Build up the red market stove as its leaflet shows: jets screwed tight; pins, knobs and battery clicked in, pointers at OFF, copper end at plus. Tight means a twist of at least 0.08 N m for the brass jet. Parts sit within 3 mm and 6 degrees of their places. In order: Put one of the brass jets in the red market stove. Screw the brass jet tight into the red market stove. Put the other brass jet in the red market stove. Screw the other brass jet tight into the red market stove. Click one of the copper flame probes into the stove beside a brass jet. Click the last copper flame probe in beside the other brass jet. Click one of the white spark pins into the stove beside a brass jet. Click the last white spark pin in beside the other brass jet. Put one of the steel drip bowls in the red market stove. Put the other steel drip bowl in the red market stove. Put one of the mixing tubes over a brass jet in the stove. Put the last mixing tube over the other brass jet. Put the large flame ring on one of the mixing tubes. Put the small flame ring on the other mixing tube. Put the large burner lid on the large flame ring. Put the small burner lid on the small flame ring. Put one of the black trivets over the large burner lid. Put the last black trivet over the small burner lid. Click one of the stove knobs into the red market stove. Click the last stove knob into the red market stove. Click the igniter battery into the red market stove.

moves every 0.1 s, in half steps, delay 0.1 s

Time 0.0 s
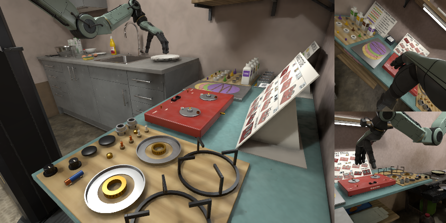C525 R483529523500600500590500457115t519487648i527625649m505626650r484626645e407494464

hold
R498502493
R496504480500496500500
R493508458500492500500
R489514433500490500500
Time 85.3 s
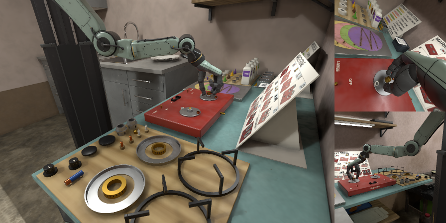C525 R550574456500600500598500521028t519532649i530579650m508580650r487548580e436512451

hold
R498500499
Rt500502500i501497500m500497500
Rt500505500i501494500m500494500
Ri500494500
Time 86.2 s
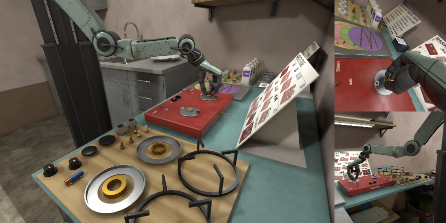C525 R550574456500600500598500520013t519539649i531571651m508571651r487548580e436512450

R497500501t500504499i499496498m500497498
Rt501514496i498492497m499493496r500501497
Rt502522492i497487496m499488494r500500496
R497500501500502500500t503524491i497486495m499486493
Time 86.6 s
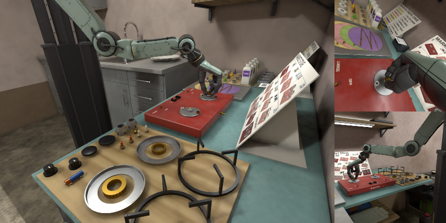C525 R550574456500600500598500520010t519541649i531569650m508571651r487549578e436513451

R498500499500514500500t503524491i497486495m499485493r500500497
R498500499499528502500r500500497
R498500499499540502500t504524491r500500497
R500500500500546500500r500501497
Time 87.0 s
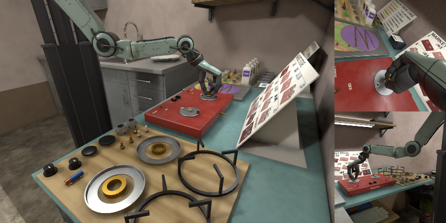C525 R550574456500600500600500506009t518542648i531568650m508571651r487549574e434513452

R498500499500548500500m499484492r500501497
R498500499499550502500
R500500500499552502500t508523491r500501497
R500498500499552502500
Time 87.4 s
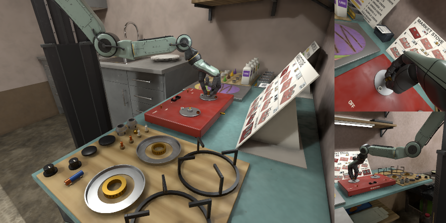C525 R550574456500600501595500469008t516542648i531568650m507571651r487550571e433514456

R500498500499554502500
R500498500499556502500t507523492r500501498
R500498500500556500500
R500498500500556500500
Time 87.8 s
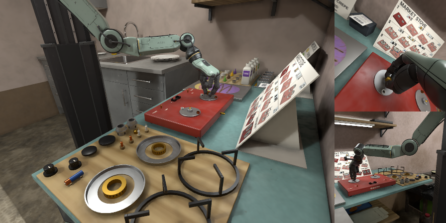C525 R550574456500600500574500433008t517542648i531568650m507570650r487551568e438510461

R500498500499552502500
R500498500499542502500
R500498500500524500500
hold
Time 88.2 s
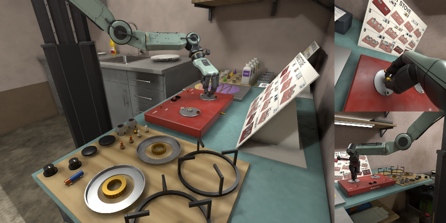C525 R550574456500600500547500412008t517541648i531567650m507570650r487551567e448502466

hold
Rt508524491
hold
Rt504513497i499493498m500493497
Rt499500500i500499500m500499500
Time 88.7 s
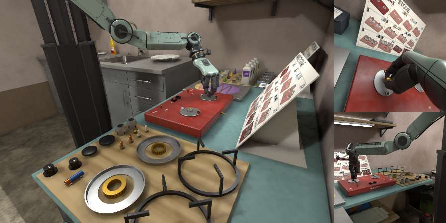C525 R550574456500600500546500411008t517541648i531568650m507570650r487551567e449501467

Rt500499500i500501500m500501500
hold
Rt501499500i499501500m500502500
Rm500502500
Rt501495500i499505500m500505500r500500501
Rt501491500i500509499m500508500r500498506
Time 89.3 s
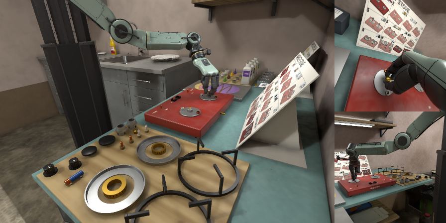C525 R550574456500600500546500411014t517538649i531570651m507572651r487551567e449501467

Rt502493500i499511498m501507499
Rt501497500i500507499r500499506
Rt501501500i500502500r500499507
Rr500499506
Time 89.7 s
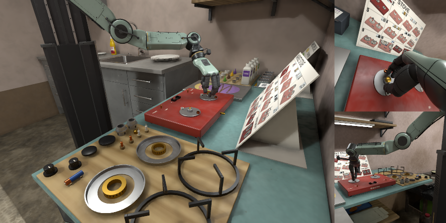C525 R550574456500600500546500411029t519531648i530581649m508580650r487549574e449501467

R500500500500490500500
R500500500500474500500r500500502
R498500499500460500500
R498500499500448500500
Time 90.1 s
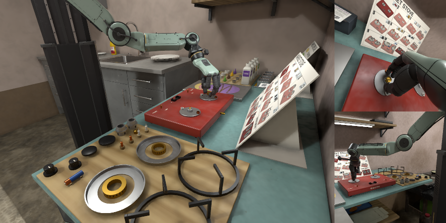C525 R550574456500600500557500418028t519533649i530580650m508580649r487548579e446504465

R498500499500444500500
R498500499500444500500
R501500498501444498500
R501500498503446499500
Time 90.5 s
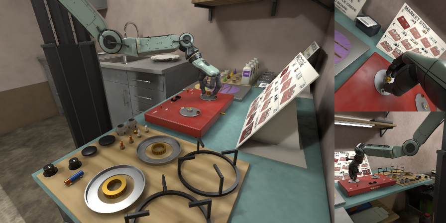C525 R550574456499600499586500449028t519533649i530580650m508580649r487548580e437511461

R499500497502448501500
R498498499503450499500
R498500499503452499500
R501500498500452500500
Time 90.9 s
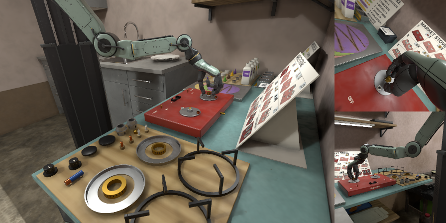C525 R550574456500600500599500486028t519533649i530580650m508580649r487548580e433514455

R501500498500454500500
R501500498502460501500
R499500497502474501500
R500498500503488499500
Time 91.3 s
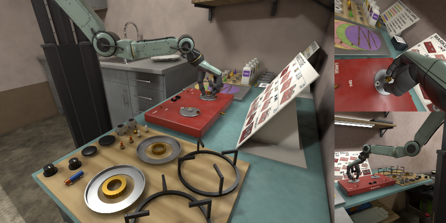C525 R550574456500600499598500518028t519533649i530580650m508580649r487548580e435513451

hold
hold
hold
hold
Rt500501500i500499500m500499500
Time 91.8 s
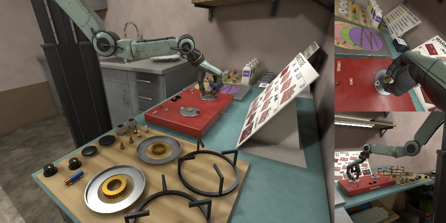C525 R550574456500600500598500521028t519533649i530580650m508580649r487548580e435513450

Rt500505500i500496500m500496500
R500500500
Ri500496500m500496500
Rt500504500i500496500m500496500
Rt500504500i500496500m500496500
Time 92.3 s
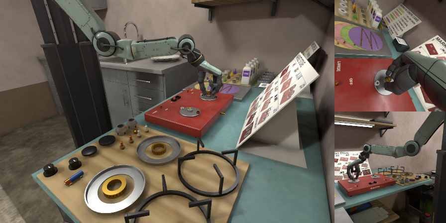C525 R550574456500600500598500520019t519537649i530576650m508576649r487548580e435513450

Ri500496500m500496500
Rt500504500i500495500m500496500
R500500500500502500500t500499500i500495500m500496500
R500500500500514500500t501505499i500498499m500498499
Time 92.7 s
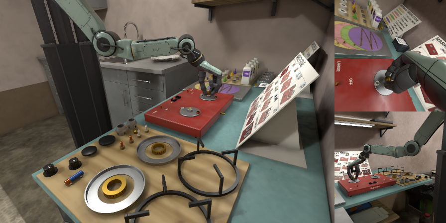C525 R550574456500600500598500520012t519540649i531571650m508572650r487548580e435513450

R500500500500528500500t502515495i499495497m500494497r500500497
R498500499499540502500t503524491i498492496m500491495r500500496
R499498502500546500500t503522492
R500498500498548499500t503520493i498491497m499489495r500500497
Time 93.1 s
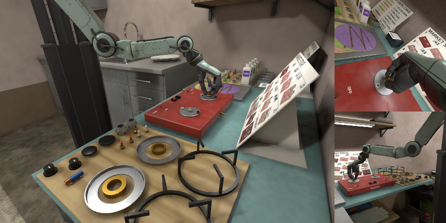C525 R550574456500600501600500497010t519542648i531570649m508572650r487549576e434514453

R502498501498548499500t503521493m499487494r500500497
R502498501500550500500t504522492i498490497r500500497
R502498501499550502500t504523492m499487494r500500497
R501498498499552502500r500501497
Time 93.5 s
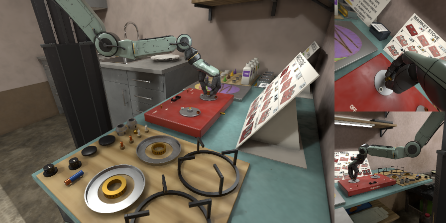C525 R550574456501600501592500461009t517542648i531569649m508572650r487549573e434514457

R501498498499554502500t507524491m499486493r500501497
R500500500500556500500
R502500501500558500500r500501497
R501500498499560502500
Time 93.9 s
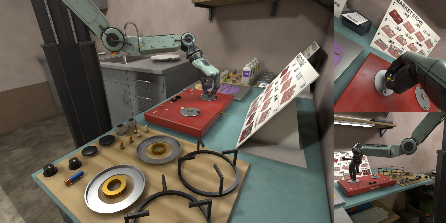C525 R550574457501600501568500427009t515543648i531568649m508572650r487550570e440509462

R501500498499560502500t510523492r500501498
R501498498499552502500
R501498498499540502500t512523492r499501500
R501498498499522502500
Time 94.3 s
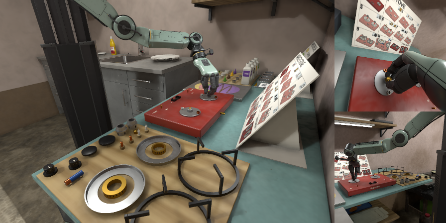C525 R550574457500600500534500406008t514543648i531568649m508572650r487551567e452497468

R499498497502508501500t513524492
R499498497
Rt514524492m499485493
Rt511518494i498494498m499489495
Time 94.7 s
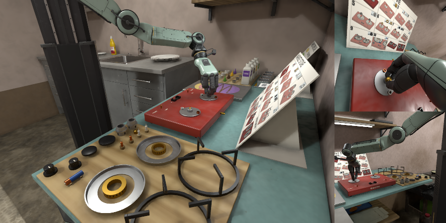C525 R550574457500600500528500404008t514543648i531568649m508572650r486551568e456493469

Rt503506498i499498499m500497498
Rt499500500i500499500m501501500
Rt499499500i500500499m501502501
Rm500503501
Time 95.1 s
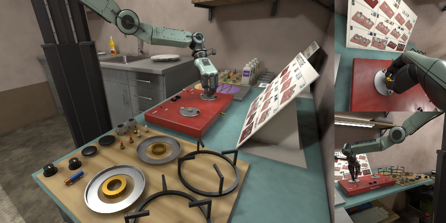C525 R550574456500600500528500404011t513541648i531570650m508572649r486551568e457492469

Rt501500499i500501499
Rt501498499i500503500m500504499
Rt503493500i500508501m500506500r500499503
Rt505491501i500509501r501498507
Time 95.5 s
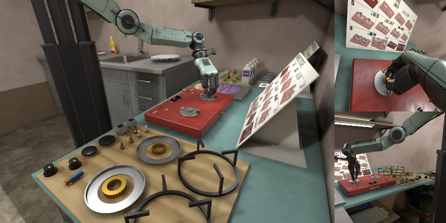C525 R550574456500600500527500404014t513539648i531571649m508574650r486551568e457492469

Rt505494501r501497508
Rt503498501r501498508
hold
R500500500500498500500t501501500r500500503
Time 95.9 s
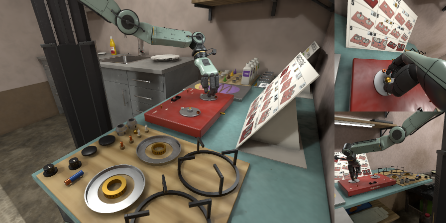C525 R550574456500600500527500404029t519532649i531580650m508580650r487548577e457492469

R500500500500484500500r500500502
R498500499500468500500m501500500
R498500499500452500500
R498498499500444500500
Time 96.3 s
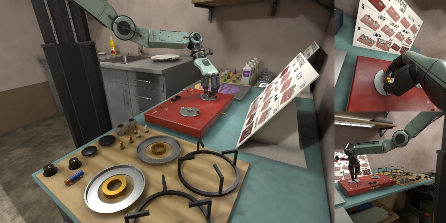C525 R550574456499600500543500410028t519533649i531580650m508580650r487548580e452498467

R498500499501440498500
R500500500501440498500
R500500500501442498500
R500500500501446498500
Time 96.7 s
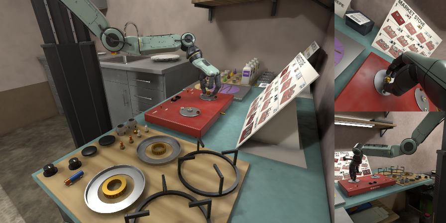C525 R550574456499600500579500438028t519533649i531580650m509580650r487548580e440509462

R498502499500448500500
R499500497502448501500
R499500497503450499500
R501500498503452499500
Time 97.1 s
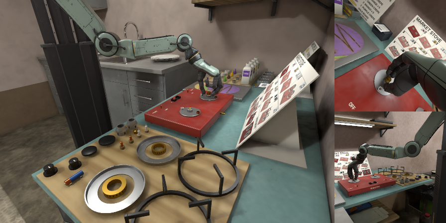C525 R550574456500600499597500474028t519533649i531580650m509580650r487548580e434513457

R500500500502452501500
R500498500502452501500
R499500497502452501500
R499502497502450501500
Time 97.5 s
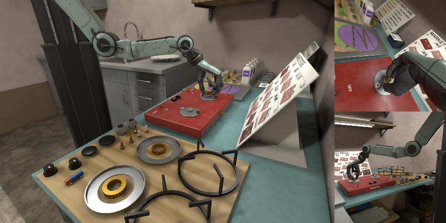C525 R550574456500600499599500510028t519533649i531580650m509580650r487548580e434513452

R500500500502450501500
R500500500502450501500
R501500498502448501500
R501498498502448501500
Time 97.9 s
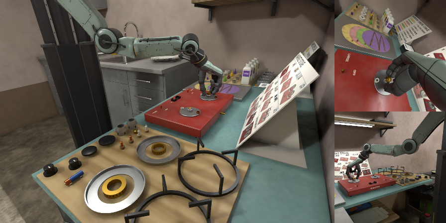C525 R550574456500600500588500547028t519533649i531580650m509580650r487548580e439510448

R500498500502452501500
R500498500500462500500
R500498500500478500500
hold
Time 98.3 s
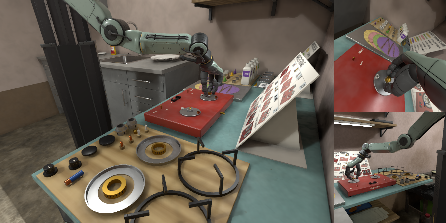C525 R550574456501600500569500573028t519533649i531580650m509580650r487548580e448502444

R498500499
hold
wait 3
R501500498t500501500i500499500m500497500
Rt500505500i500495500m500494500
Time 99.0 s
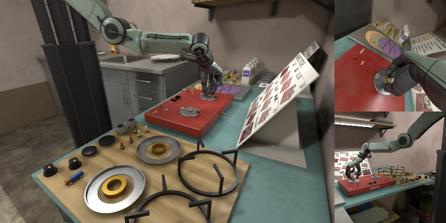C525 R550574456500600500568500574028t519533649i531580650m509580650r487548580e450501443

hold
Rt500504500i500495500m500494499
Rt500504500i500495500m500494500
Rt500504500i500495500m500494500
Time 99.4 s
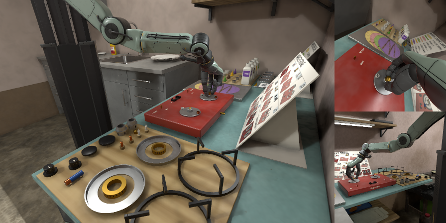C525 R550574456500600500568500574018t520537649i531575650m509573650r487548580e450500443

Rt500504500i500495500m499500500
R498500499t500501500i500499500
Rt501508497i499496498m499493497r500500499
Rt502516495i498492497m500489496r500500496
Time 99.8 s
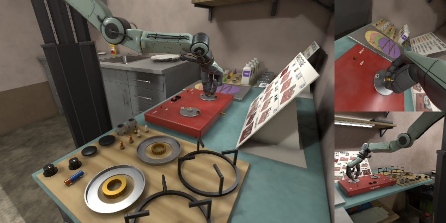C525 R550574456500600500568500574013t520540649i531572650m508572650r487548580e450500443

R500500500500502500500t501514495i498492497
R500500500500516500500t501515495i498492497m500489495r500500496
R498500499500532500500m499489495r500500497
R497500501500544500500t502517495m499488495r500500497
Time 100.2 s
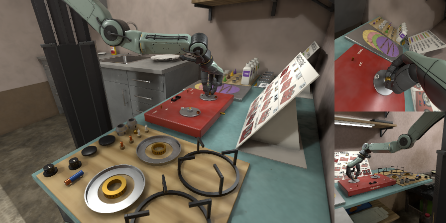C525 R550574456500600500574500568010t519541648i531570649m509571651r487548575e448502444

R498500499499552502500r500500497
R500500500499554502500t505519494i499492498m499486494r500501497
R500500500500552500500t506517495i499493498r500501497
R499500502498552499500t507515495i499494498m499487494r500501497
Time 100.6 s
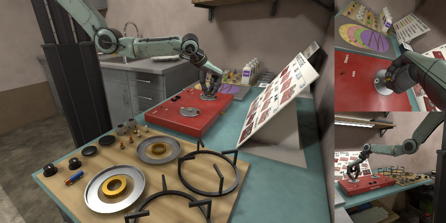C525 R550574456500600500594500535009t516542648i531569649m508572651r487549571e439510448

R500500500498550499500t508516495i498494498r500501497
R499500502500548500500t509518494i498492497m499487493
R499500502499550502500t510521493i497491497m499485493r499502499
R498500506499550502500t510522492i497488496m499488494r499502499
